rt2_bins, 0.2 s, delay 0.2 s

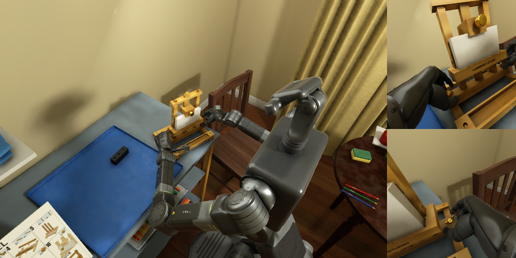R 492 -343 63, 57 41 -71, 58 -82 0, 24, tips 15 20 125, 15 74 126, 7 44 70, -10 41 63, -21 39 57. L 542 -113 74, 21 -59 -78, -76 40 -51, 14, tips 15 -27 124, 15 -67 126, 7 -44 74, -10 -40 66, -21 -39 60. Base. Camera -33 641 1137, 35 -60 -72, -82 -56 7

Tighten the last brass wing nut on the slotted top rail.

0 128 128 135 126 129 165 177 128 128 128 128 128 128 128 128 128 128 128 128 128 128 129 129 128 128 130 129 128 255 129 115 124 130 141 124 129 128 126 128 128 126 128 127 126 128 128 128
